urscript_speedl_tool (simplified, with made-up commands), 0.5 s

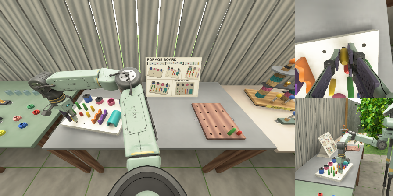R -428 483 357, 0 100 0, -94 0 34, 15. Base. Head 0 42. Camera 553, 0 68 74, 100 0 0

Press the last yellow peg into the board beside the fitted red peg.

speedl(in_tool([-0.004, 0.000, 0.017, 0.00, 0.00, 0.00]), a=5)
rq_move(255)
set_base([0.000, 0.000, 0.000])
set_head([0.00, 0.00])
